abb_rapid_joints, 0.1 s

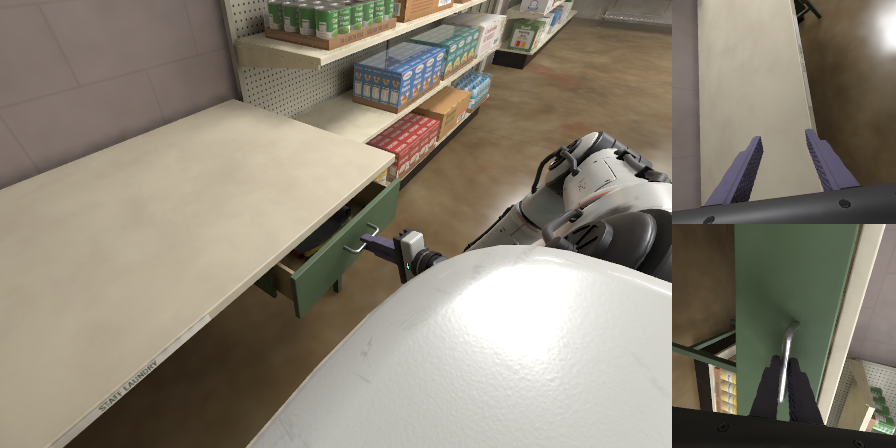R joints 20 78 -90 83 106 53 -101, 421 -581 739, 93 -17 -32, 32 -3 95, 11. L joints 46 78 -36 142 72 -65 -33, 427 205 1019, 58 -36 -73, -79 -2 -62, 60. Torso joints 356. Base. Head -52 42. Camera 120 -65 1332, 46 -59 -67, -79 -61 0
T_ROB_R: MoveAbsJ [19.7,78.3,-89.6,82.6,105.6,52.5,-101.3], vmax, fine, tool0;
T_ROB_R: g_MoveTo 11.4;
T_ROB_L: MoveAbsJ [46.0,78.1,-36.4,142.1,71.8,-64.8,-33.4], vmax, fine, tool0;
T_ROB_L: g_MoveTo 59.7;
Set_torso [356.4];
Set_base [0.0,0.0,0.0];
Set_head [-52.1,42.0];

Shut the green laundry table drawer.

T_ROB_R: MoveAbsJ [21.5,76.9,-88.1,80.5,105.9,49.7,-99.8], vmax, fine, tool0;
T_ROB_R: g_MoveTo 0.0;
T_ROB_L: MoveAbsJ [46.2,77.6,-36.6,141.9,71.6,-65.2,-33.4], vmax, fine, tool0;
Set_base [-0.1,0.0,0.0];
